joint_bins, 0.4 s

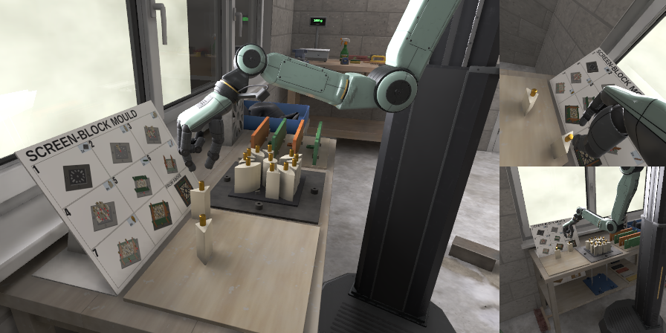R joints 56 11 95 15 -70 -24, 456 -427 159, 3 -2 -100, 84 -54 4, 10, tips 19 36 148, 21 77 150, 8 52 90, -13 49 80. Torso joints 765. Base. Camera 1012 54 466, -78 -48 -40, -53 84 2

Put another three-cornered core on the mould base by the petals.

128 128 126 128 130 127 21 128 128 128 128 128 128 128 128 128 128 128 128 128 128 128 128
